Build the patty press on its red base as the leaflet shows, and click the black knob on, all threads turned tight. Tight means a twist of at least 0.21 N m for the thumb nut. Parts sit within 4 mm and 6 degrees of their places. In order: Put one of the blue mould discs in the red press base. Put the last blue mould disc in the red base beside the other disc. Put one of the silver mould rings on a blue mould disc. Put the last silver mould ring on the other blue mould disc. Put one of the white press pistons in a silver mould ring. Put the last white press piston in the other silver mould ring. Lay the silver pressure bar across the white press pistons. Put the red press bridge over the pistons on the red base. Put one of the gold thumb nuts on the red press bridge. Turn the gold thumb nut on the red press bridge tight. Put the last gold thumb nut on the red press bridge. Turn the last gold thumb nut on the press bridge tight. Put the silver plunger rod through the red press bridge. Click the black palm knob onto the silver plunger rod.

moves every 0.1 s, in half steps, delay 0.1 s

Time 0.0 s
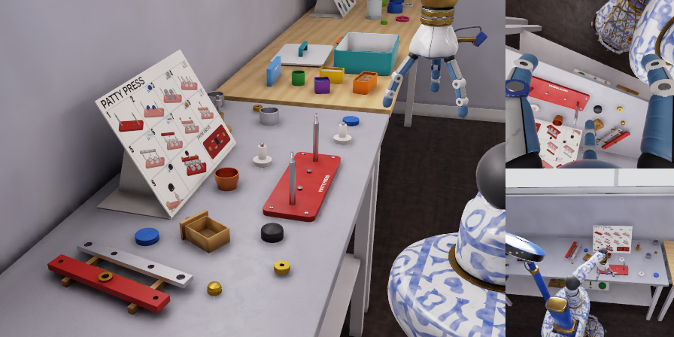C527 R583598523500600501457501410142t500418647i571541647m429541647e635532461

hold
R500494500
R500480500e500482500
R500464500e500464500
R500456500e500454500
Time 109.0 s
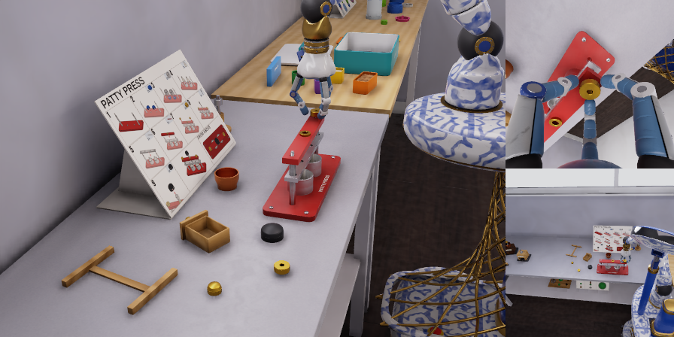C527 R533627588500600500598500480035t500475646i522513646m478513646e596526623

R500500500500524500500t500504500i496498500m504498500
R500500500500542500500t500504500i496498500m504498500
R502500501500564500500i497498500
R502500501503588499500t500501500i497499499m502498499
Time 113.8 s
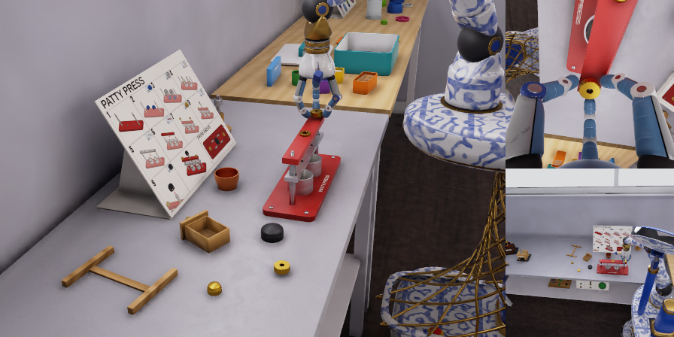C527 R534627587500600499412500547036t500474646i522513646m478513646e603525604

R500500500498384499500
R502498501498384499500
R500498500499382502500
R500498500499382502500t500499500e497500514
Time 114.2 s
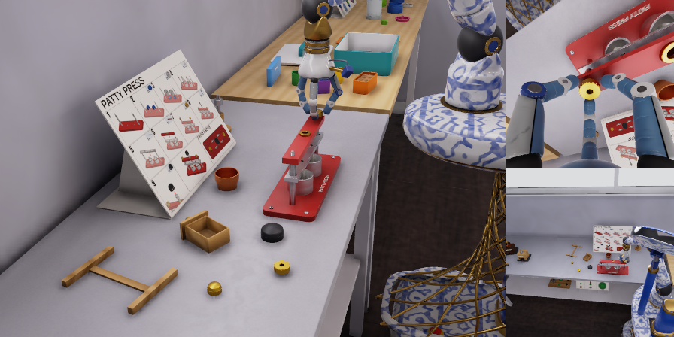C527 R534627587500600500403500475036t500474646i523513646m477513647e602524608

R500500500500384500500
R500500500498384499500
R500500500497382501500
R502500501497384501500
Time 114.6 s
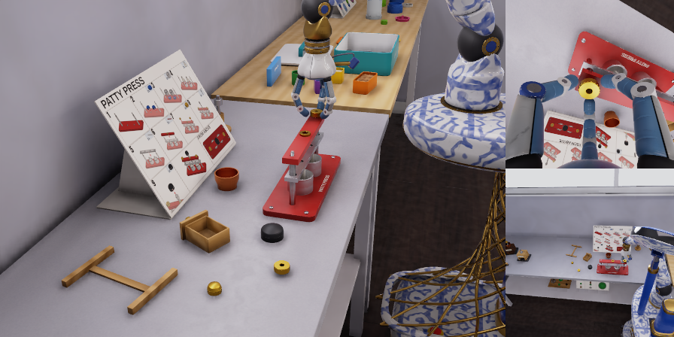C527 R534627587500600500466500406037t500473646i523513646m477513647e600525612

R502500501499384502500
R500500500499384502500
R500500500500384500500
R500498500500384500500
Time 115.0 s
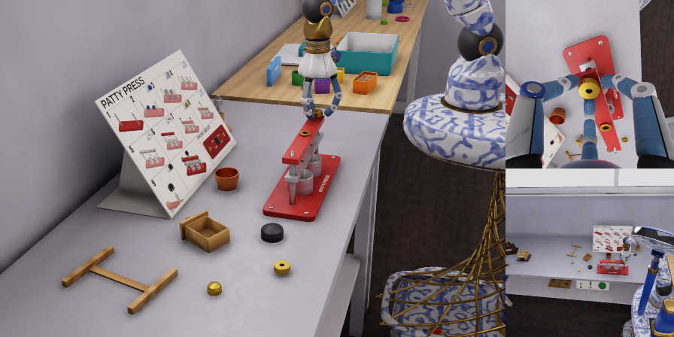C527 R534627587500600500548500412037t500473646i523513646m477513647e599525617

R500498500497386501500
R500498500497406501500
R500500500499430502500
R500500500500462500500
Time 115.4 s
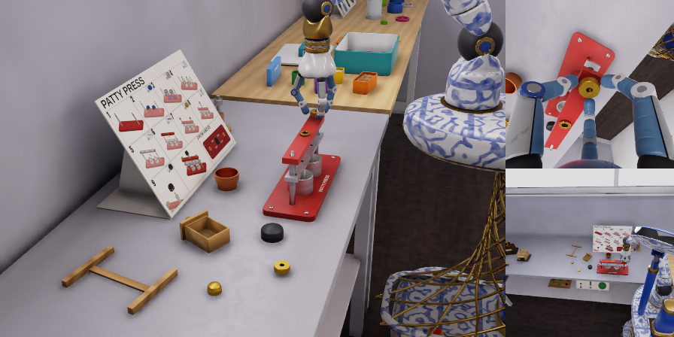C527 R534626587500600500595500468037t500473646i523513646m477513647e597526621

R502500501500486500500
hold
hold
R500500500500506500500t500502500i498499500m503499500
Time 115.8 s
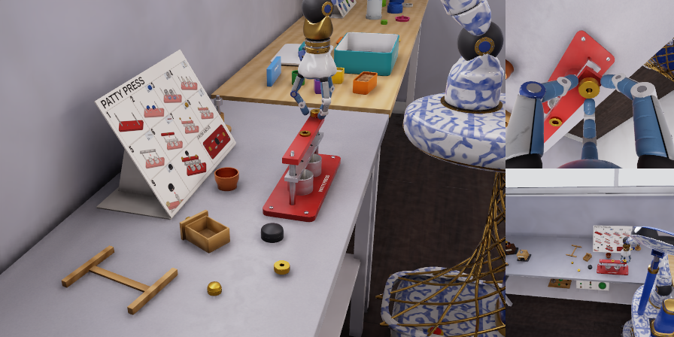C527 R534627587500600500598500479037t500473646i523513646m477513647e597526622

R500500500500510500500t500504500i496498500m504498500
R500500500500516500500m504498500
R500500500500524500500t500504500i496498500m504498500
R500500500500542500500t500504500i496497500m504498500
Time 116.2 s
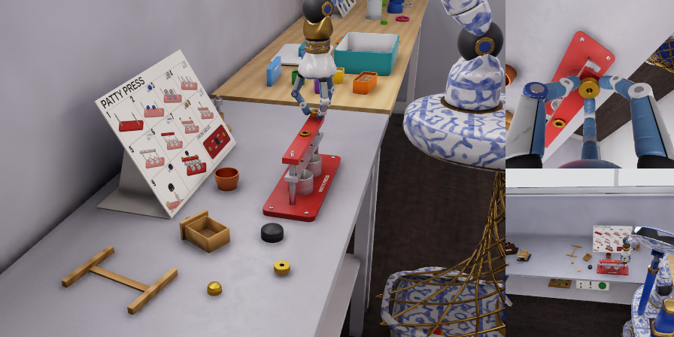C527 R534627587500600500596500473030t500477646i520512647m480511647e597526622

R500500500501564498500t500504500
R500500500501588498500t500501499i497499498m503498498
R500500500501606498500t500505498i492496496m507494496
R500500500503614499500t500509495i487494493m512491493
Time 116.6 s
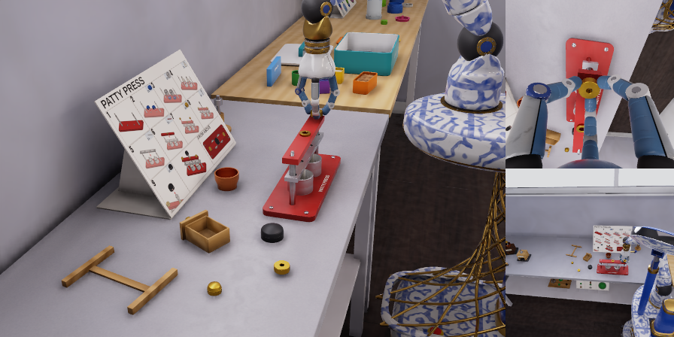C527 R534627587500600500568500427025t500479646i518510647m483511647e598526620

R500498500503616499500t500510495i487494493m512490493e510494470
R499498502502616501500t500510496i488494494
R499498502500616500500
R501498503501616498500m511490494
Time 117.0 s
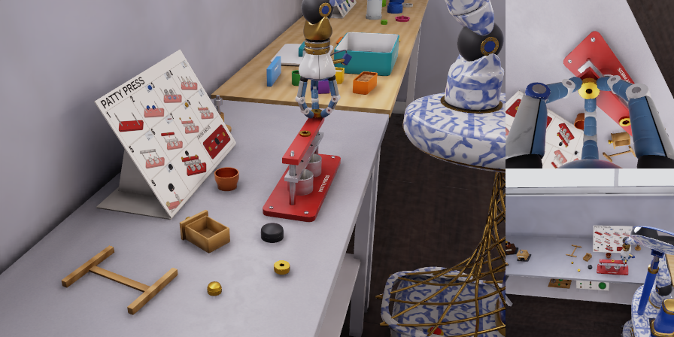C527 R534627587499600500490500400023t500480646i516510646m484511646e600525614

R502498501501616498500t500509496
R502498501503616499500
R502498501503616499500
R502498501501616498500
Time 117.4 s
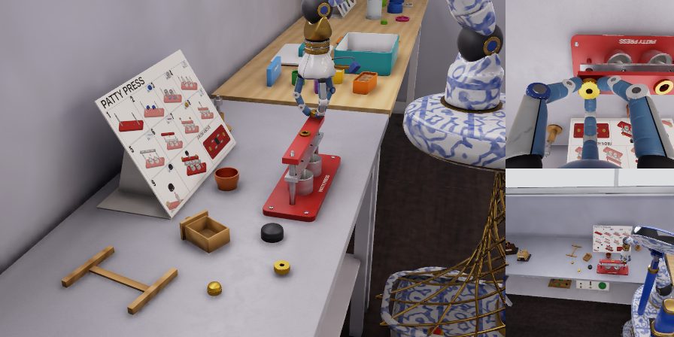C527 R534627587500600500419500441023t500480646i516510646m484511646e601524610

R502498501501616498500
R502498501501616498500
R502498501503616499500
R502498501502616501500
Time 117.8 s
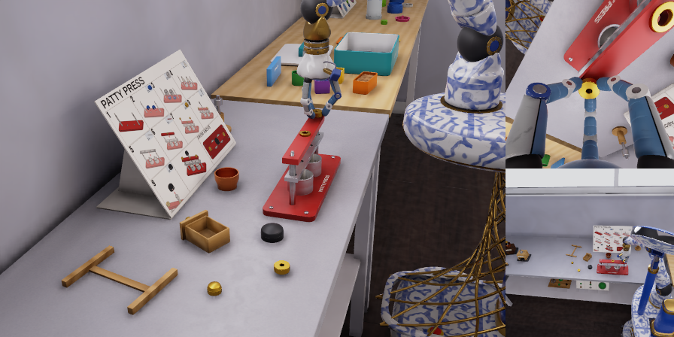C527 R534627587500600500402500522023t500480646i516510646m484511646e602525606

R502498501502616501500m510489493
R503498499500616500500
R503498499501616498500
R503498499501616498500
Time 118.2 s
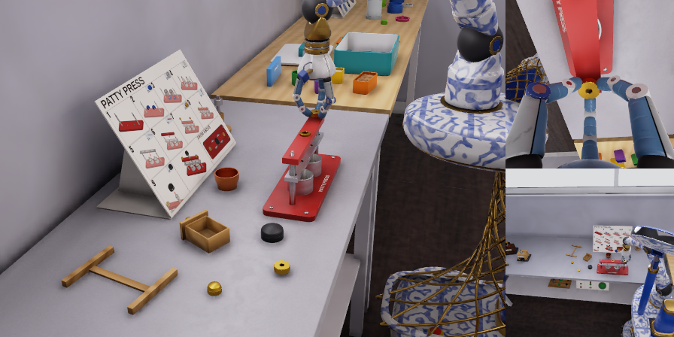C527 R534627587500600500452500588023t500480646i516510646m484510646e603525602

R501498498501616498500
R501498498500614500500e508506471
R501498498502614501500i490493495
R501498498503616499500
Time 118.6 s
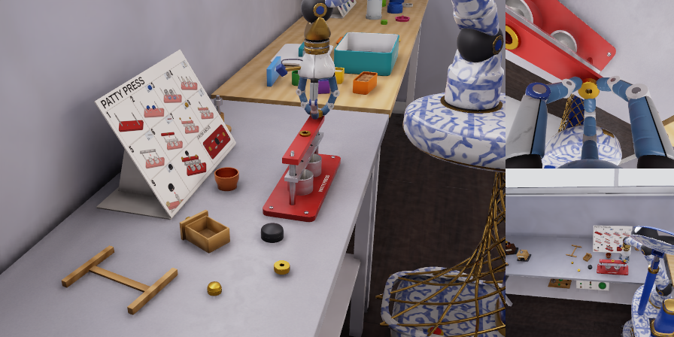C527 R534627588500600499533501594023t500480646i516510646m483510646e605526597

R499498497501614498500
R498498499500594500500
R498498499502570501500
R498498499502538501500
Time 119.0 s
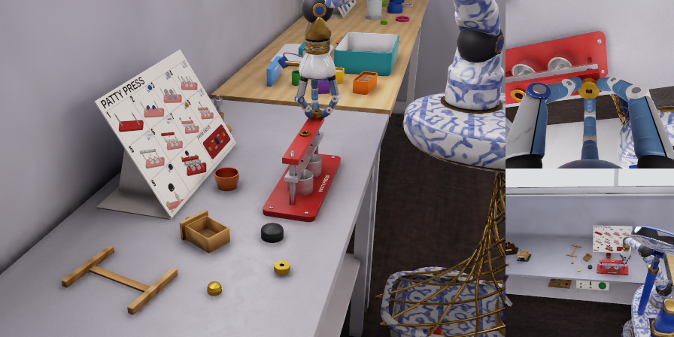C527 R534627587500600499588500547023t500480646i516510646m483510646e606527591

R498498499500514500500
R498498499
hold
R498498499500496500500t500507497i493494496m508492495
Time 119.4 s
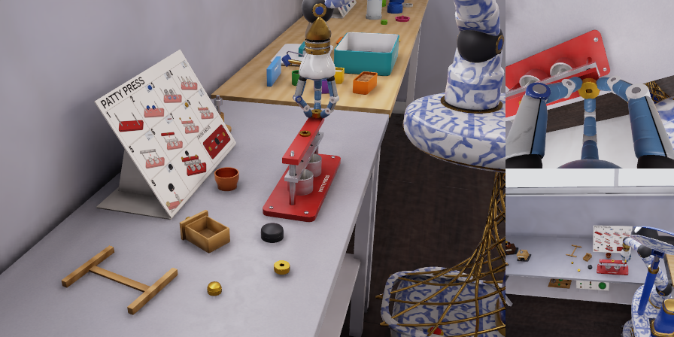C527 R534627587500600500593500536023t500480646i516510646m483510646e606527590

R498498499500486500500t500503499i497498499m503497499
R498498499500474500500t500499500i501500500m499500500
R498498499500456500500t500499500i501500500m499501500
R498500499500438500500t500498500i502500500m499501500
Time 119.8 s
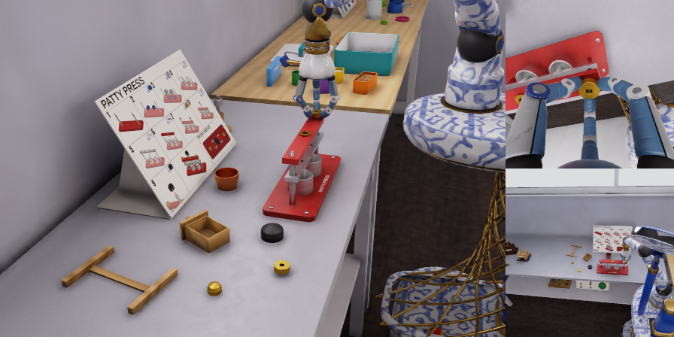C527 R534627587500600500588500548026t500479646i517512646m482511647e606527591

R500500500499414502500t500497500i502500500m498501500
R500500500497394501500t500497500i502500500m498501500
R502498501497386501500t500499500
R500500500500384500500i502501500m498501500
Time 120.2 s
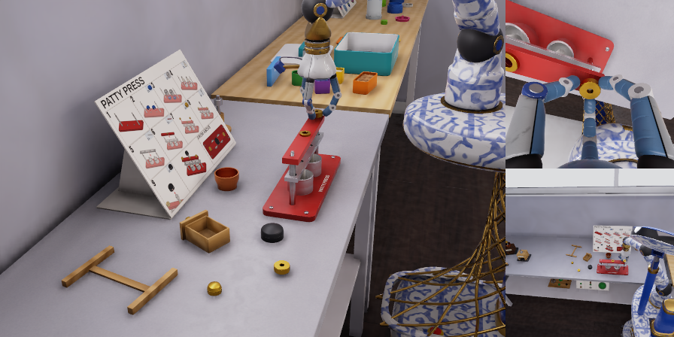C527 R534627587500600500540500592031t500475646i519512646m480512646e605526595

R500500500500384500500t500499500i502501500m498501500
R500500500497384501500i502501500
R501498503497384501500i502501500
R502498501498384499500t500499500
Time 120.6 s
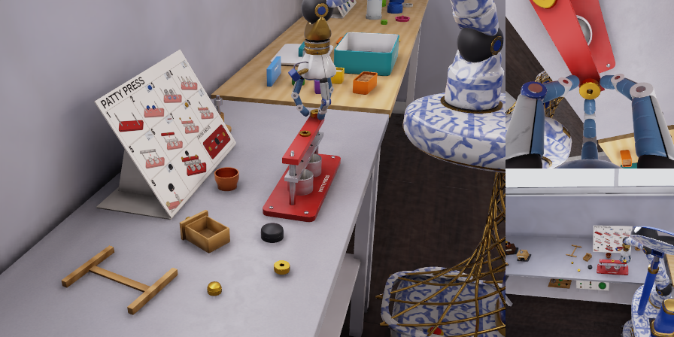C527 R534627587500600500458500591035t500475646i522513646m478513647e604525600

R500500500500384500500
R500500500499384502500
R500500500497384501500
R500500500498384499500
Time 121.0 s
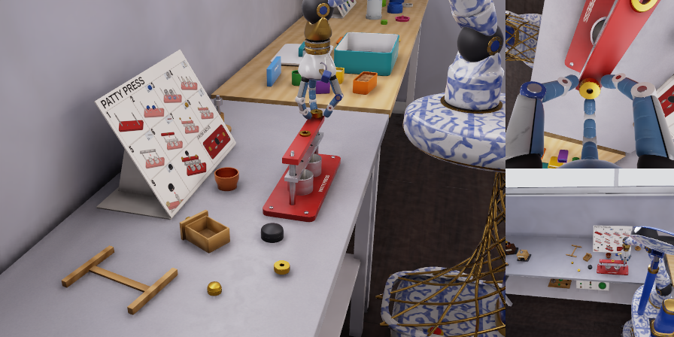C527 R534627587499600500404499528036t500474646i523513646m478513647e603524605

R500500500498386499500
R500498500497386501500e497500514
R502498501499384502500
R500500500499384502500
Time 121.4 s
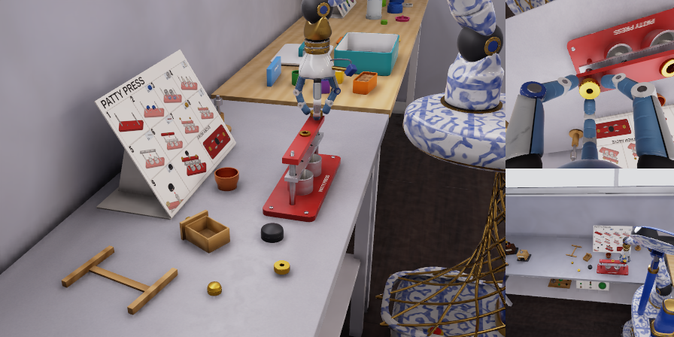C527 R534627587500600499415499447036t500474646i523513646m478513647e601524609

R500500500500384500500
R500500500500384500500
R500500500497384501500
R500500500497386501500
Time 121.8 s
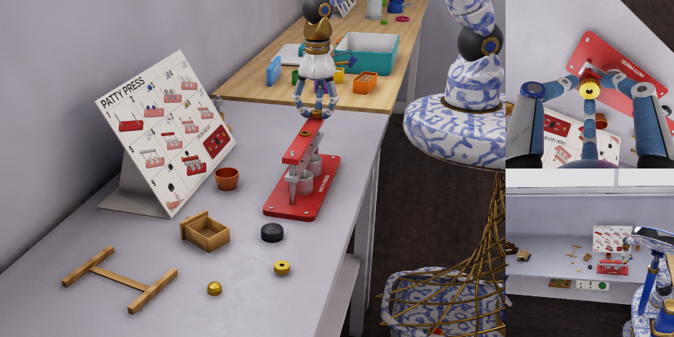C527 R534627587500600500484500401036t500474646i523513646m478513647e600525613

R500500500500386500500
R500498500500384500500
R500498500497384501500
R502498501497388501500
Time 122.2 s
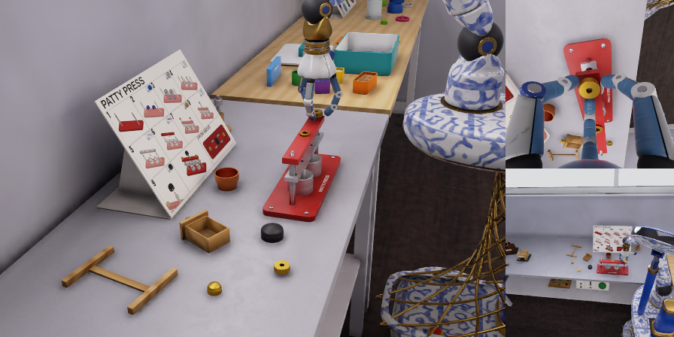C527 R534627587500600500563500422036t500474646i523513646m478513647e598526617

R502500501499406502500
R500500500499430502500
R500500500500462500500
hold
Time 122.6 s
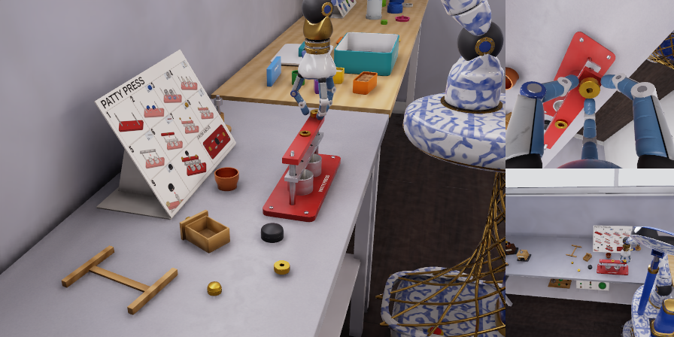C527 R534627587500600500595500469036t500474646i523513646m478513647e597526622

R500500500500498500500
hold
hold
R500500500500504500500t500502500i498498500m502499500
R500500500500510500500t500507500i493496500m507496500
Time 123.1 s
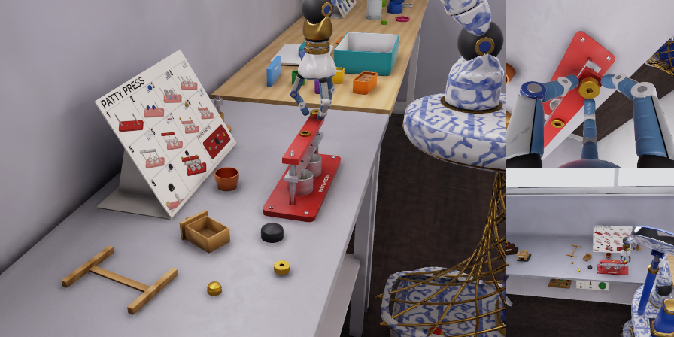C527 R534627587500600500597500475036t500474646i523513646m478513647e597526622

R500498500500516500500t500504501i497498500m502499500
R502498501500524500500t500504498i493496497m507496497
R502500501500542500500t500510496i486492493m514492493
R500500500501564498500t500516492i479488488m521488488
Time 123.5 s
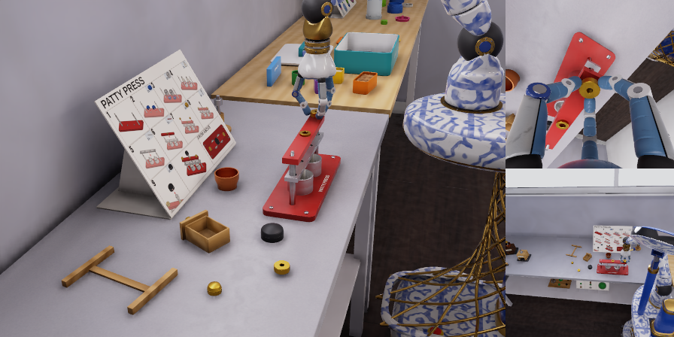C527 R534627587500600500593500464027t500479646i518511646m482511646e597526622

R500500500501590498500i481489490
R500500500501610498500m519488489
R502498501503618499500m518487489
R502498501503620499500
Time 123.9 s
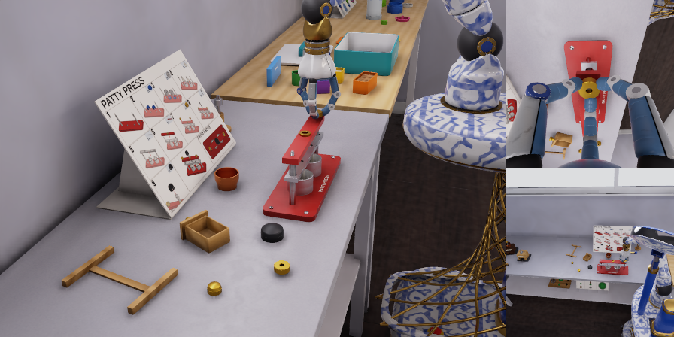C527 R534627587500600499556499417022t500480645i516509645m484510645e598526618

R502498501503622499500
R501500503500622500500
R501500503500620500500
R502498501501620498500e509498471
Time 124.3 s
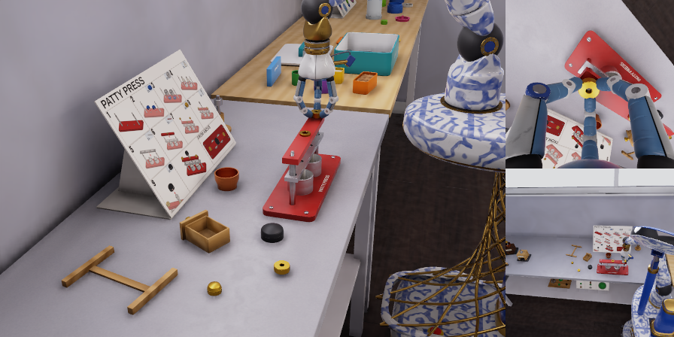C527 R534627587500600500471499404022t500480645i516509645m484510645e600525613

R502498501502620496500
R504498502503622499500
R504500502503622499500
R504498502501622498500m517486489
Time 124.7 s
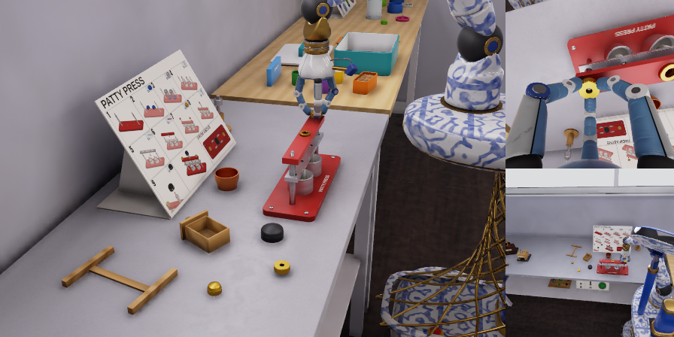C527 R534627587500600499408500461022t500480645i516510646m484510645e602525608

R502498501501622498500
R504498500503620499500
R504498500503620499500
R503500499501618498500
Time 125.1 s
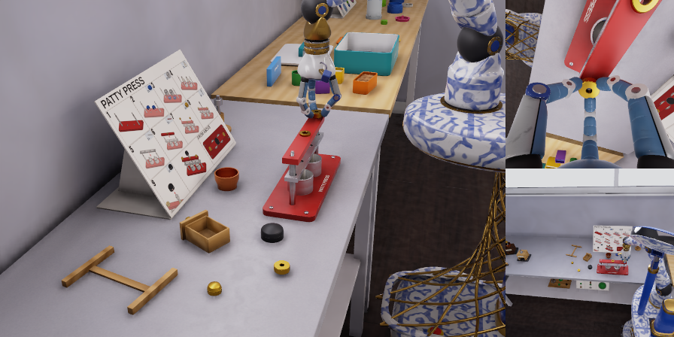C527 R534627587500600500407500536022t500480645i516510646m484510645e603525604

R503498499501606498500
R503498499500592500500
R503498499500574500500
R501498498500560500500
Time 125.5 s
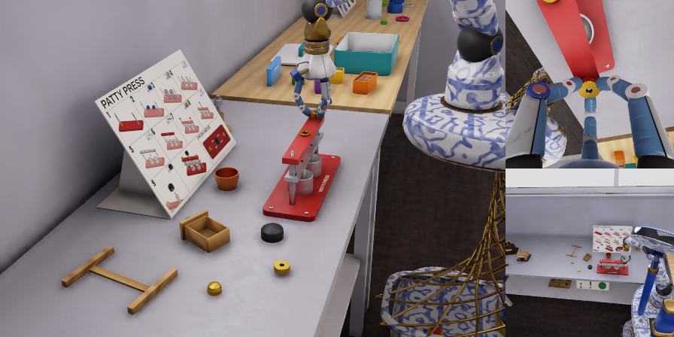C527 R534627588500600500469500595022t500480645i517509646m484510645e604525600

R501498498501554498500i481490489m515484489
R501498498501552498500
R499498497500554500500i479492489m513482489
R499498497502552501500
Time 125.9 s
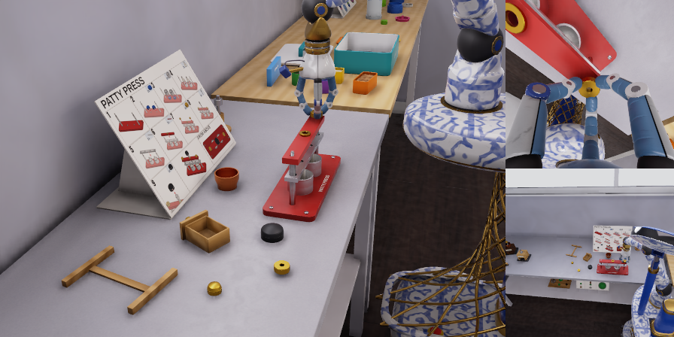C527 R534627588500600500510500599023t500480646i518507646m486512645e604525598

R498498499500538500500i478494488m512481489
R498498499500526500500
R497500501500520500500i476495488m514485490
R497498501500518500500
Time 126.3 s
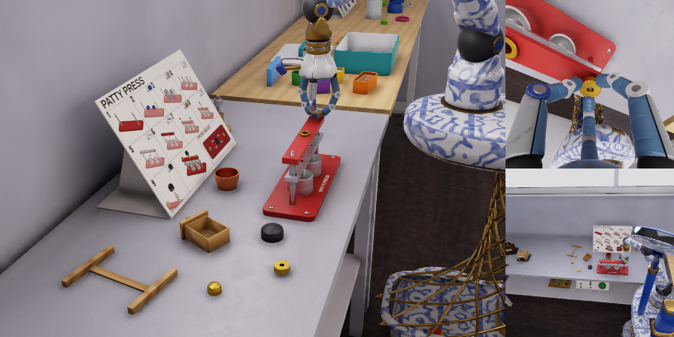C527 R534627587500600500538500593022t500480645i520506646m484507645e605526596

R500500500500500500500i475497488m514487491
hold
hold
hold
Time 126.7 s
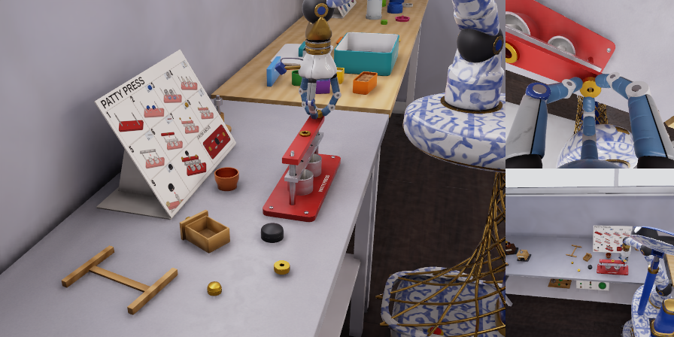C527 R534627587500600500541500591023t500480645i520506646m484508645e605526596

Ri474498488
hold
R499500502500512500500
R501500503500528500500
R502500501500542500500
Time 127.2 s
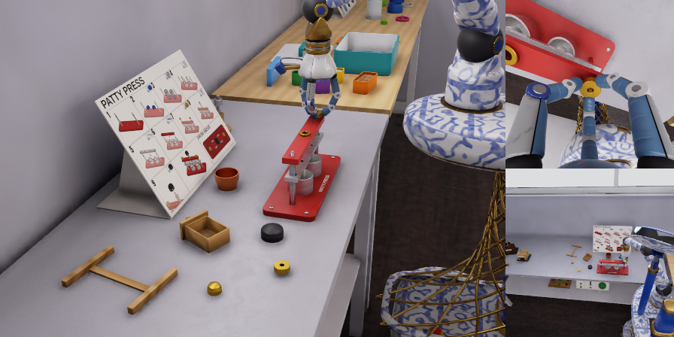C527 R534627587500600500545500589023t500480645i519506646m484508645e605526596

R502500501500548500500i474500488m515485490
R502500501501552498500
R502500501501554498500t501514494i473504488m514481489
R502500501500556500500
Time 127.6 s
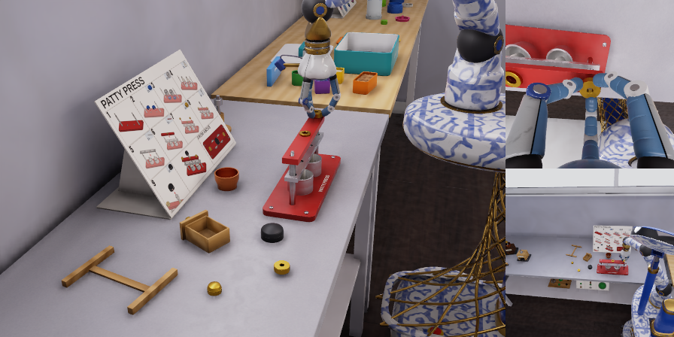C527 R534627587500600500572500569022t500481645i519502645m486512645e605526594

R504500502500556500500t501513494i472507488m512478488
R504500502500556500500
R502500501503556499500t501513493m511475488
R504500500503540499500t501513494i473509489
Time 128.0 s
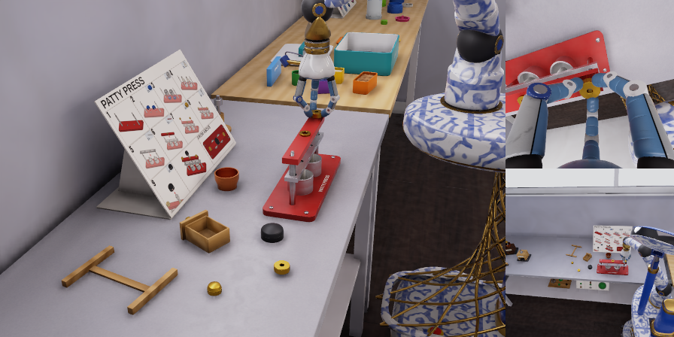C527 R534627587500600499593501537022t500481645i519501645m486514645e606527592

R504500500500520500500t501514494
R500500500500496500500t501514494
Rt501514494
Rt501514493
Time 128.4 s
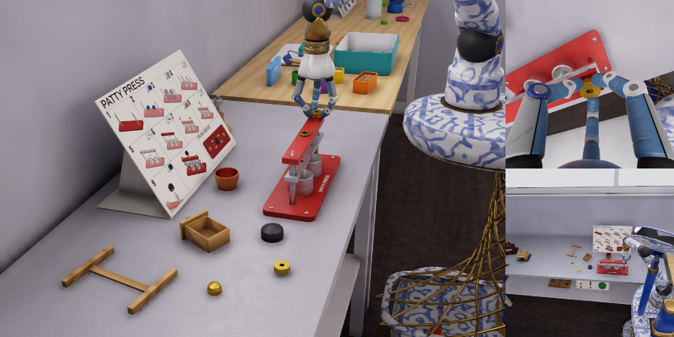C527 R534627587500600500596500529022t500481645i519501644m486514645e606527591

R502500501500502500500
hold
R502498501t501509496i483501493m509482493
R502496501t500502499i496501499m502496499
R502492501t500499500i500501500m499500500
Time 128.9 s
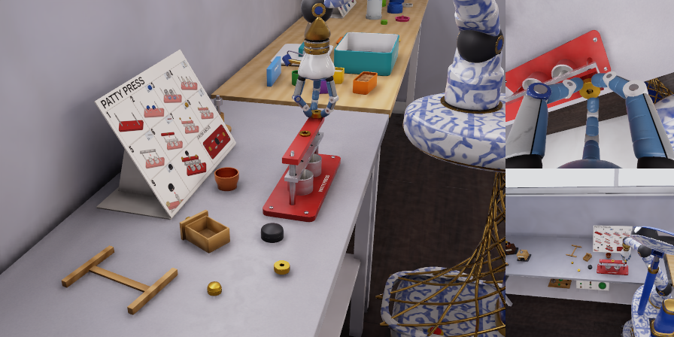C527 R534627587500600500595500531022t500481645i519501645m486514645e606527591

R500480500t500499500i501502500m498500500
R500466496500496500500t500499500i501502500m498500500
R502460486500478500500t500498500i502503500m498501500
R502462475500456500500t500491500i507509501m491502500
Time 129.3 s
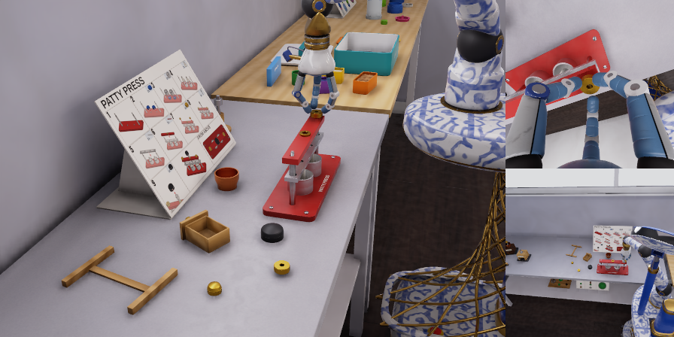C527 R534623587500600500595500531026t500479646i520501645m484515646e607526591

R502470458500438500500t500486501i511514502m486504501
R503478445500424500500i509512502m487503501
R503486439500420500500i506508500
R504492441498426499500i503504500
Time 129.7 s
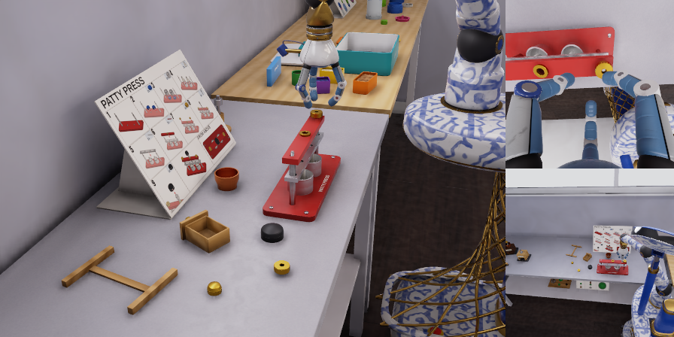C527 R534617579500600500574500568050t500466647i529514647m473518647e609525592

R502494451498444499500t500499500i501502500m498500500
R503496467497464501500
R502498486499484502500i500501500
R502500496500496500500
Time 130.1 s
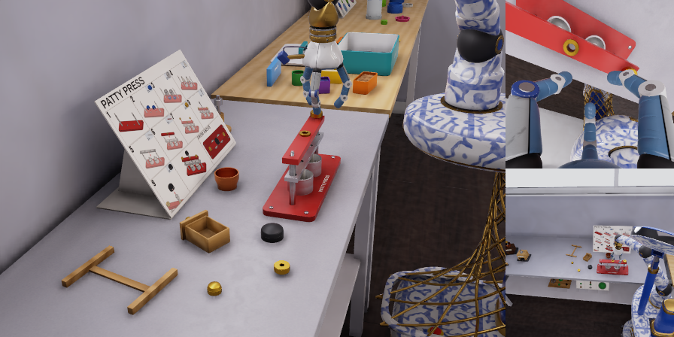C527 R535615568500600500539500592056t500464647i532518647m469518647e608526591

hold
hold
B501502500
B504509500
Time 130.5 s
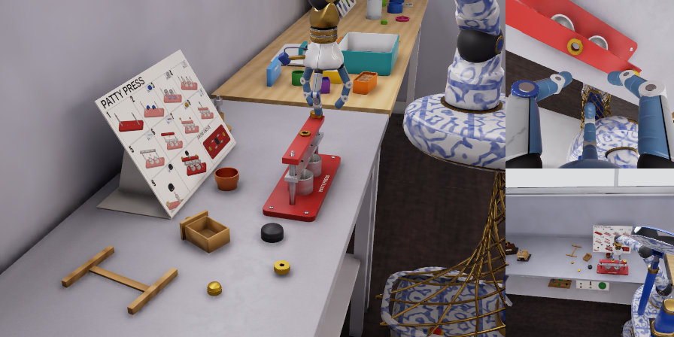C527 R535615568500600500537500593057t500464647i531518646m469518647e608526591

R498500499 B509521500
B514533500
B519544499
B522551499
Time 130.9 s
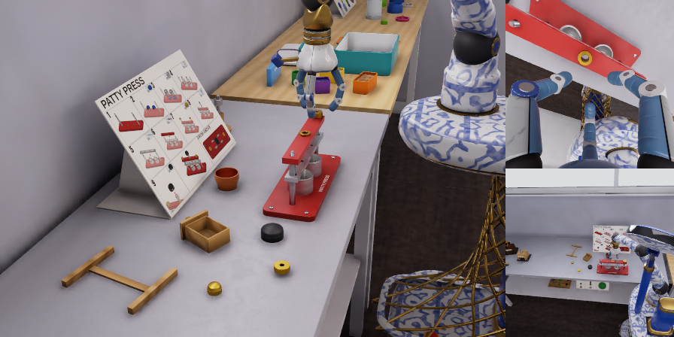C527 R529615562500600500538500593057t500464647i531518646m469518647e602526584

B523554499
B523553500
B522550500
B518542500
